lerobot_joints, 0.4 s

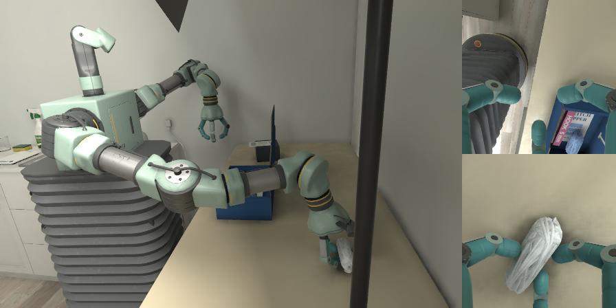R joints 72 25 -60 45 81 -89 -132, 731 -308 796, 34 -4 -94, -93 10 -34, 35, tips 0 -31 132, 18 13 131, -19 13 131. L joints 121 55 -112 132 -105 98 78, 361 243 949, 0 0 -100, 82 57 0, 46, tips 0 31 132, 27 -16 132, -27 -16 132. Torso joints 287. Base. Camera 550 -901 1273, -10 94 -32, 99 8 -9
{"right_j1.pos": 71.8, "right_j2.pos": 24.6, "right_j3.pos": -59.6, "right_j4.pos": 45.0, "right_j5.pos": 80.8, "right_j6.pos": -88.7, "right_j7.pos": -131.6, "right_grip.pos": 25, "right_thumb_x.pos": 0.0, "right_thumb_y.pos": -31.1, "right_thumb_z.pos": 132.2, "right_index_x.pos": 18.4, "right_index_y.pos": 13.5, "right_index_z.pos": 131.1, "right_middle_x.pos": -18.7, "right_middle_y.pos": 13.5, "right_middle_z.pos": 131.0, "left_j1.pos": 120.6, "left_j2.pos": 54.6, "left_j3.pos": -111.9, "left_j4.pos": 132.1, "left_j5.pos": -104.5, "left_j6.pos": 97.6, "left_j7.pos": 77.7, "left_grip.pos": 32, "left_thumb_x.pos": 0.0, "left_thumb_y.pos": 31.3, "left_thumb_z.pos": 132.3, "left_index_x.pos": 26.7, "left_index_y.pos": -15.6, "left_index_z.pos": 132.2, "left_middle_x.pos": -26.6, "left_middle_y.pos": -15.6, "left_middle_z.pos": 132.2, "t1.pos": 286.8, "forward.pos": 0.0, "left.pos": 0.0, "turn_left.pos": 0.0}

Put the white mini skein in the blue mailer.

{"right_j1.pos": 75.5, "right_j2.pos": 30.9, "right_j3.pos": -58.7, "right_j4.pos": 61.3, "right_j5.pos": 89.9, "right_j6.pos": -104.6, "right_j7.pos": -117.4, "right_grip.pos": 14, "right_thumb_x.pos": 0.0, "right_thumb_y.pos": -24.7, "right_thumb_z.pos": 129.1, "right_index_x.pos": 15.3, "right_index_y.pos": 9.4, "right_index_z.pos": 129.1, "right_middle_x.pos": -16.6, "right_middle_y.pos": 9.1, "right_middle_z.pos": 129.5, "left_j1.pos": 120.6, "left_j2.pos": 54.6, "left_j3.pos": -111.8, "left_j4.pos": 132.1, "left_j5.pos": -104.5, "left_j6.pos": 97.6, "left_j7.pos": 77.8, "left_grip.pos": 33, "left_thumb_x.pos": 0.0, "left_thumb_y.pos": 31.4, "left_thumb_z.pos": 132.1, "left_index_x.pos": 26.4, "left_index_y.pos": -16.2, "left_index_z.pos": 132.1, "left_middle_x.pos": -26.4, "left_middle_y.pos": -16.3, "left_middle_z.pos": 132.2, "t1.pos": 286.9, "forward.pos": 0.0, "left.pos": 0.0, "turn_left.pos": 0.0}
